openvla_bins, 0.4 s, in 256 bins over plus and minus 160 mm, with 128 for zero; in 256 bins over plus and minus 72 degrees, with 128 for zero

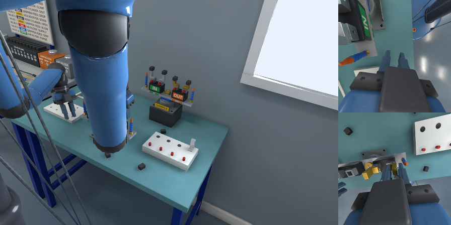R -203 9 1054, 0 72 69, 88 33 -34, 23. L -487 15 1128, 15 93 32, -70 33 -63, 25. Base. Camera 779, 10 -83 -55

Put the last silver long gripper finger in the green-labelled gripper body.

130 114 118 127 128 128 114 128 128 128 128 128 128 69 128 128 128
